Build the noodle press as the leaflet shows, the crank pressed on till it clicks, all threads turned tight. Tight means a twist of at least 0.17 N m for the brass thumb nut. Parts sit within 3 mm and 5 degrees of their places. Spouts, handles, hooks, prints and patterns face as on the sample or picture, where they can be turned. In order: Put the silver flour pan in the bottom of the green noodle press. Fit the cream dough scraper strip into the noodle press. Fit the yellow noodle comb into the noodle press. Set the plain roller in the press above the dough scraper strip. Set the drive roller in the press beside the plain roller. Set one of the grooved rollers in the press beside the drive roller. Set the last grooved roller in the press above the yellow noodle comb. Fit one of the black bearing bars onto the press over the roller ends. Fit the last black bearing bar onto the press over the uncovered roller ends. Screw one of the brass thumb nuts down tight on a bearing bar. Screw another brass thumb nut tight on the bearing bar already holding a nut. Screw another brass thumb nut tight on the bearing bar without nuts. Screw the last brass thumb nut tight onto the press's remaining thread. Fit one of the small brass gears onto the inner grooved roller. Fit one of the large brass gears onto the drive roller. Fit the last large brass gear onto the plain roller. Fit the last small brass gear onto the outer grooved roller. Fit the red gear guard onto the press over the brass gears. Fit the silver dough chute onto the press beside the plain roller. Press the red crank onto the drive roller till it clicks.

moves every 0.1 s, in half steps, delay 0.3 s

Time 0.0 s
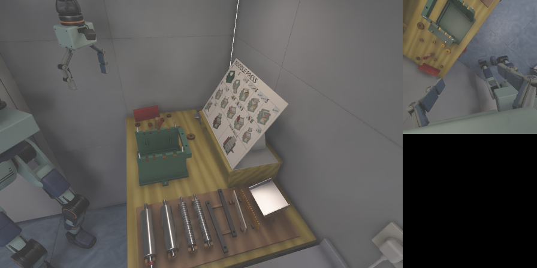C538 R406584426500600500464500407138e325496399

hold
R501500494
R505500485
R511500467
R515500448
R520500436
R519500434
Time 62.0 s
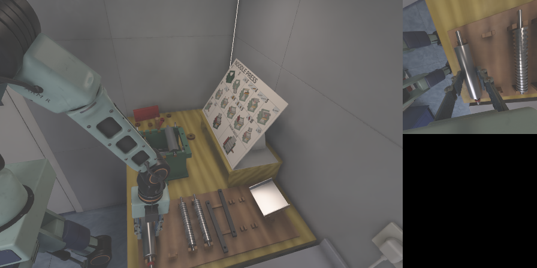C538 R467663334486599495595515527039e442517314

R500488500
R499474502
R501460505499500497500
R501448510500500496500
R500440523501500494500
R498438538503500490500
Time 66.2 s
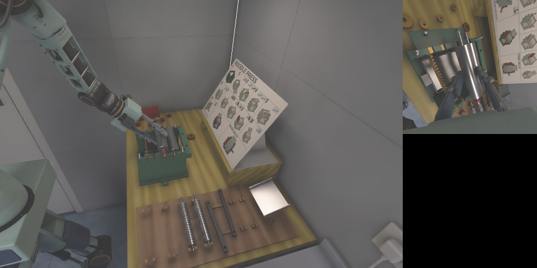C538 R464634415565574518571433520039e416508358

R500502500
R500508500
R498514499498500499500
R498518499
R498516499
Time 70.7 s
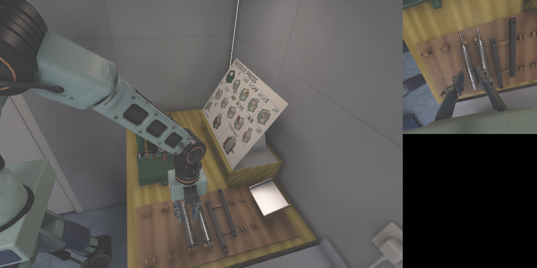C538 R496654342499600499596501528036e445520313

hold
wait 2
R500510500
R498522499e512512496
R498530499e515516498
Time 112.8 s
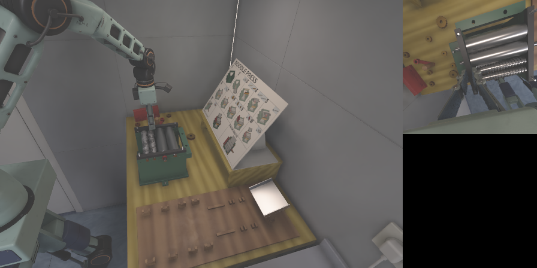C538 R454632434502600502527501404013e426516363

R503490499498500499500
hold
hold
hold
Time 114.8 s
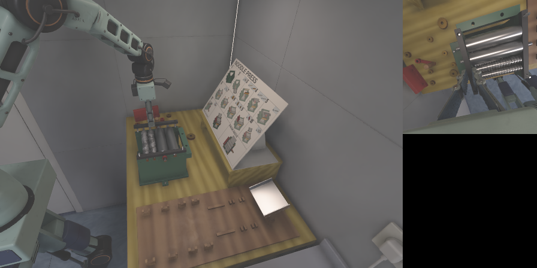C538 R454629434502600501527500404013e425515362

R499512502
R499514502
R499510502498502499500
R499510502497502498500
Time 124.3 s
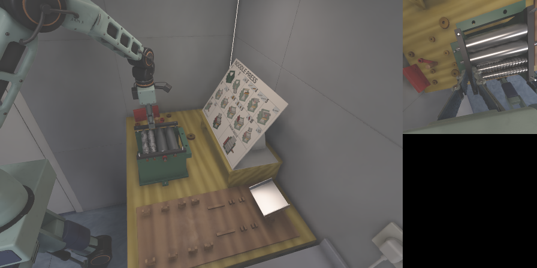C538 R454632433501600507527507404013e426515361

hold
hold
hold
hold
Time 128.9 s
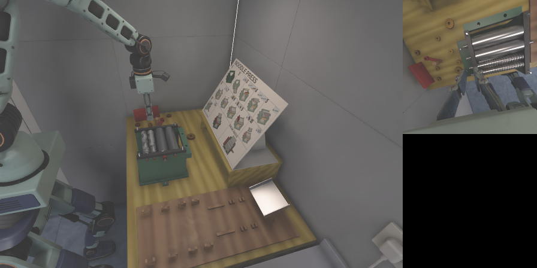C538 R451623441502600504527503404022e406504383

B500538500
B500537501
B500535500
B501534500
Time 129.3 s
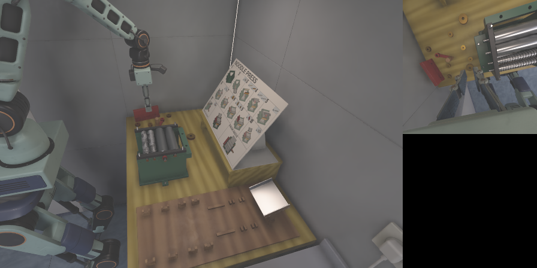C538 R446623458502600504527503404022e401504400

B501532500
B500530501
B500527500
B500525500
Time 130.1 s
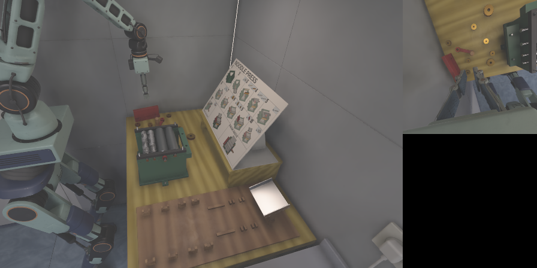C538 R438623484502600504527503404022e394504425

B500509500
B500505500
hold
hold
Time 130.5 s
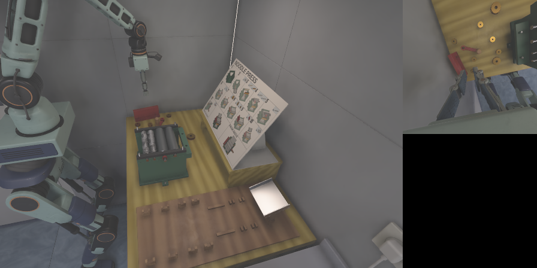C538 R437623490502600504527503404022e392504430

hold
hold
R505506496500494500500
R511514490500486500516
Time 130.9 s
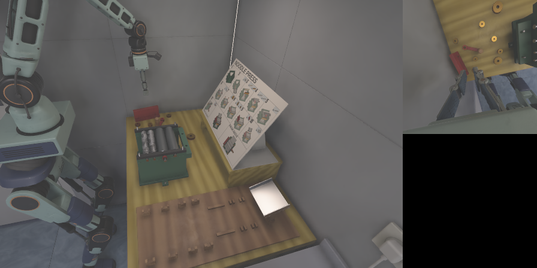C538 R436623490502600504527503404022e392504430

R520530479498472499500
R529542471497460498500
R541556459497446498500
R550566453497434498500
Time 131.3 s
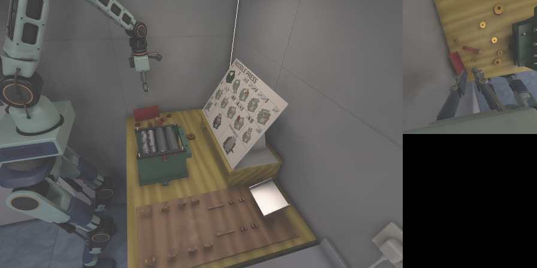C538 R438625489502600504535503406028e395505430

R553572448498428499500
R552570450498428499500
R552570450497428498500
R551570451497430498500
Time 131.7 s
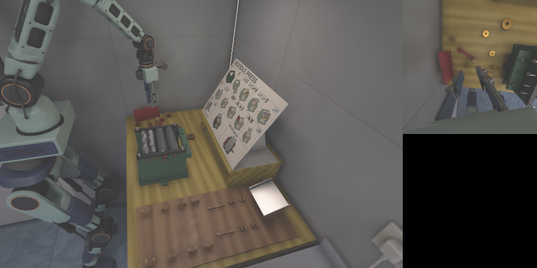C538 R447638480501600502571501429038e407511427

R542560458498440499500
R533546464498452499500
R523532477498468499500
R516518486498482499500
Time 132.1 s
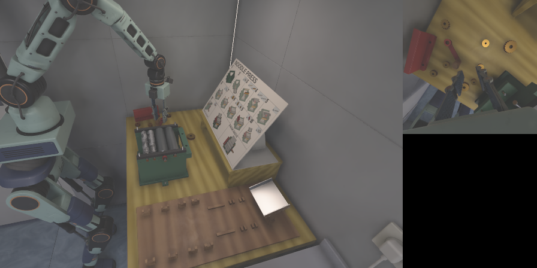C538 R458654469500600500597500475038e421521422

R506508494498490499500
R501502498
hold
hold
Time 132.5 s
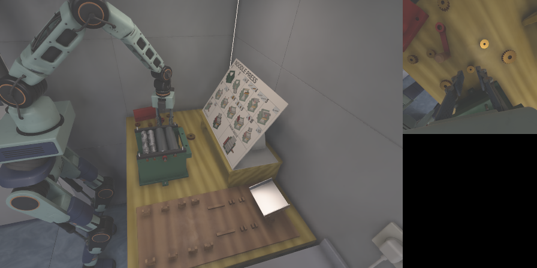C538 R463660464500600499600500496038e425525420

hold
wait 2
R500510500500502500500
R500522500
R500530500
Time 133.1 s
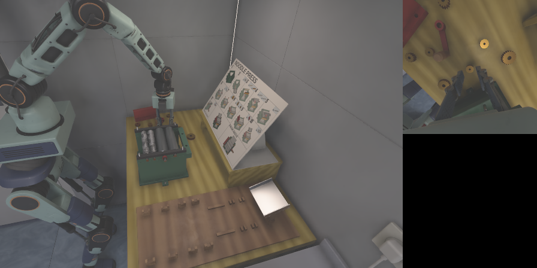C538 R463660464500600499600500497038e425525420

R500530500501502498500
R500526500
R498522499
R500512500
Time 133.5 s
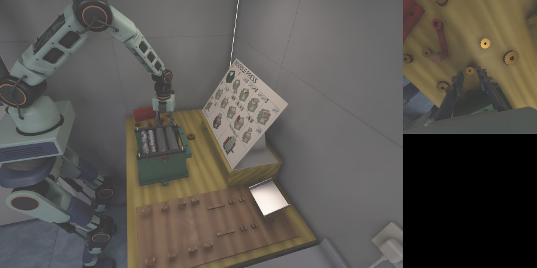C538 R463665464500600499600500496038e427528422

R500504500
hold
R500500500500500500474
hold
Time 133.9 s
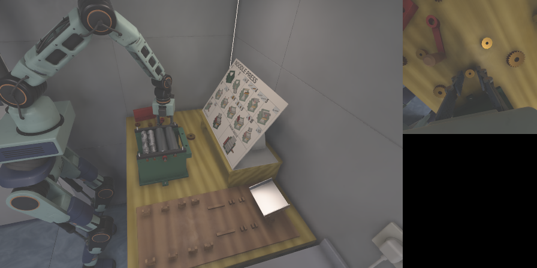C538 R463668464501600499600499495038e428530423

hold
hold
hold
hold
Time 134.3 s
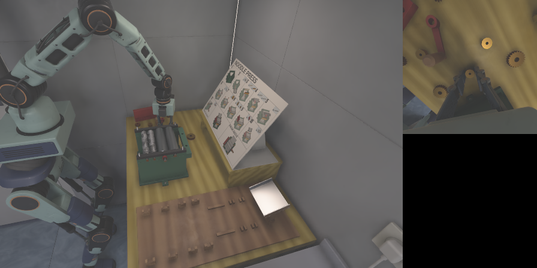C538 R463668464501600499600499495024e428530423

hold
hold
R500488500
R500474500
R501460498
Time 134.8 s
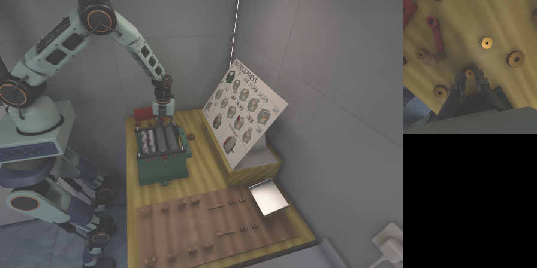C538 R463668464501600499600499495023e428530423

R503452495499498502500
R505442489499494502500e479474469
R507432481500492500500
R510420471500490500500
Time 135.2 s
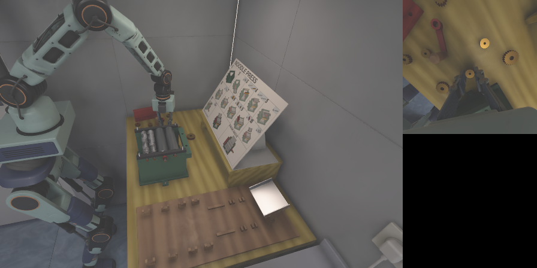C538 R463661464500600499600500496023e425525420

R514410466500488500500
R518408459500484500500
R520412451499480502500
R525424440501476503500
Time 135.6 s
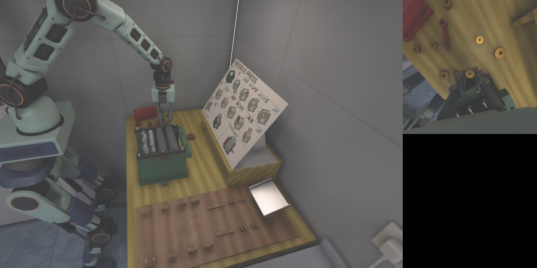C538 R465644458501600499600499503023e417517412

R531434430502474501500
R534452420500470500500
R537468412498466499500
R540486407499464502500
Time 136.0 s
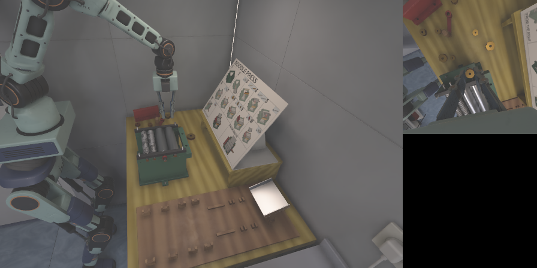C538 R470626445500600500598500521023e409511402

R539496405500464500500
R539502405500464500500
R538500406498464499500e509522447
R536500414498466499500
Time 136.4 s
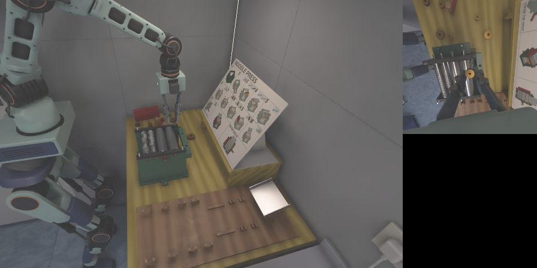C538 R478622426499600500589501545023e408513392

R532502424498470499500
R523506444500478500500
R516512463498486499500
R508520479498492499500
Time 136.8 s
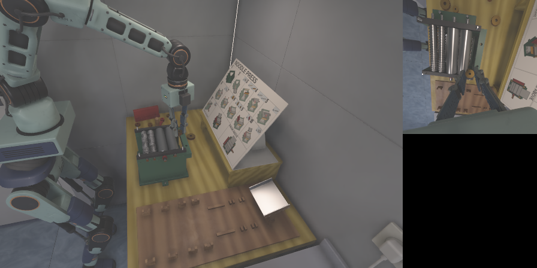C538 R486622407499600499575501566023e410518381

R504522493
R501516498
hold
hold
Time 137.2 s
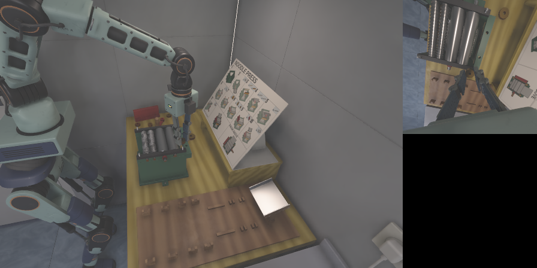C538 R488626402499600499570501572023e412521378

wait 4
R500502500
R500506500
R500510500
R500510500
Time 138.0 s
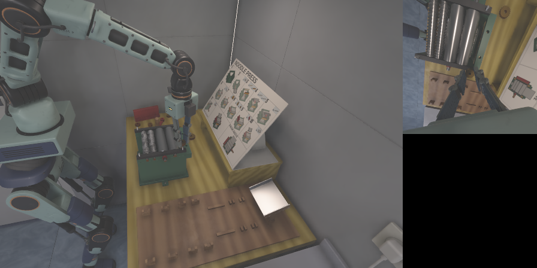C538 R488627402499600499570501571023e412521378

R500508500
R500506500
hold
hold
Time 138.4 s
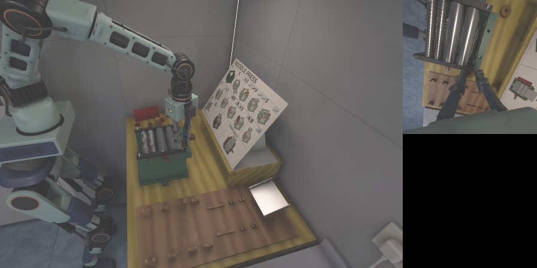C538 R488629401499600499570501571023e413522378

hold
R500504500
R500508500
R500508500
R499508502
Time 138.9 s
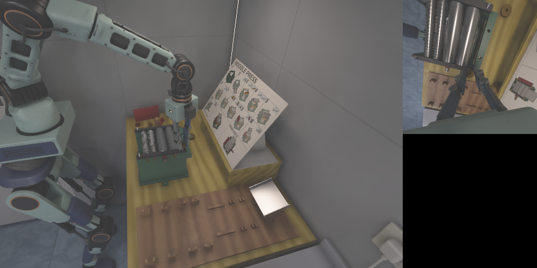C538 R488629401499600499570501571023e413522378

hold
hold
hold
R498502499500522500500
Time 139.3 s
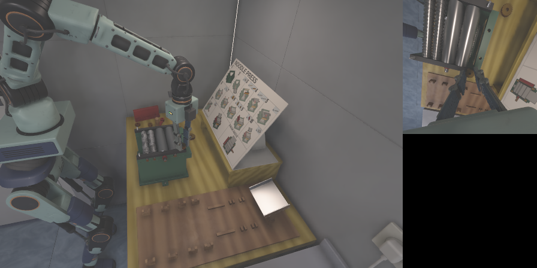C538 R488631402500600499570501571023e414522378

R498502499500548500500
R500502500500574500500
R500502500500594500500
R500502500500604500500
R500502500500606500500e501490526
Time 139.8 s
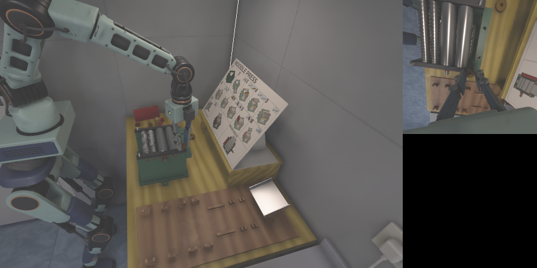C538 R488631402500600499581501559023e413522380

R500502500499608502500
R500502500500606500500
R498502499500606500500
R500502500500606500500
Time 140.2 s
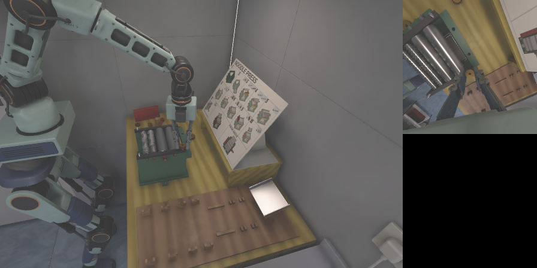C538 R488631402500600499598500478023e413518387

R500502500499606502500
R500502500502606501500
R500502500500606500500
R500502500500606500500
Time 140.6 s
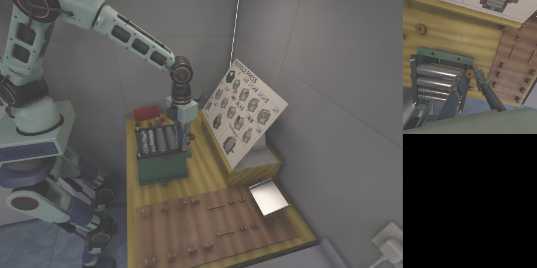C538 R488631402500600499552499415023e414516395

R500502500500608500500e501498522
R500502500500606500500
R500502500502606501500
R500502500500606500500
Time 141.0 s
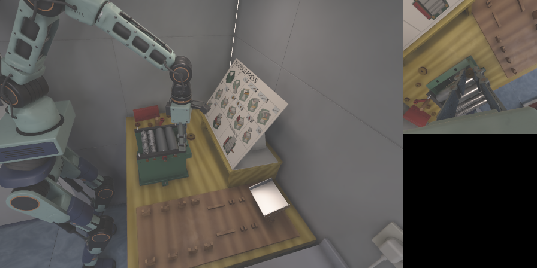C538 R488631402500600499475499403023e414515401

R500502500500606500500
R500502500500608500500
R500502500500606500500
R500502500500606500500
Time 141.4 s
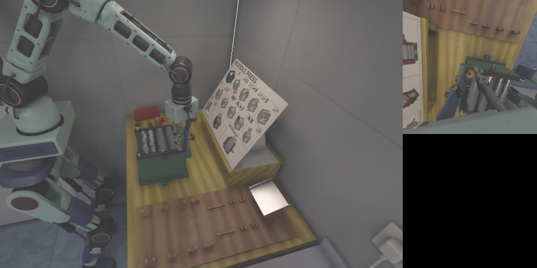C538 R488631402500600500414500450023e414515407

R500502500500606500500
R500502500500606500500
R500502500500606500500e504502521
R500502500500604500500
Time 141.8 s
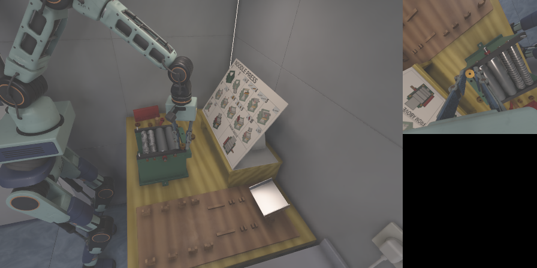C538 R488631402500600500404500527023e414515413

R500502500500606500500
R500502500500604500500
R500502500502584501500
R500502500502558501500
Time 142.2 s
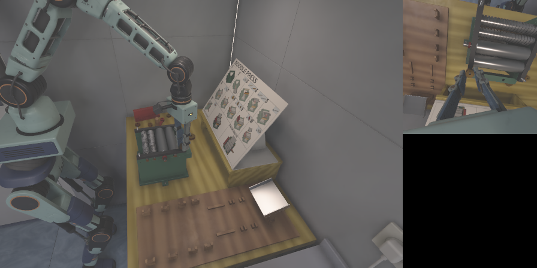C538 R488631402500600500452500588023e415516419

R500502500500532500500
hold
hold
R500502500500478500510
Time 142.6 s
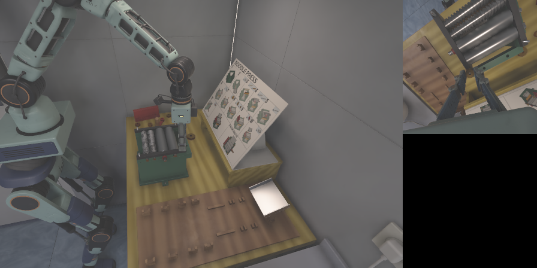C538 R488631402500600500506500600023e416516423

R500500500500452500500
R500500500500426500500
R501498498500406500500
R500500500500398500500
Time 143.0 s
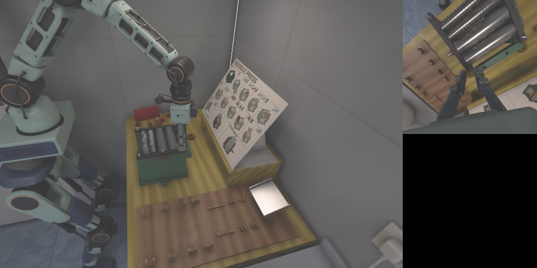C538 R488631402500600500497500600028e415516421

R500500500500398500500
R500500500500396500500
R500500500500396500500e497496466
R500500500500398500500
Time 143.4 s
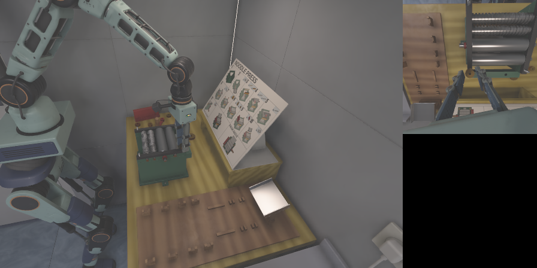C538 R488631402500600500434500575034e415515416

R500500500500398500500
R500500500500398500500
R500500500500396500500
R500500500500396500500
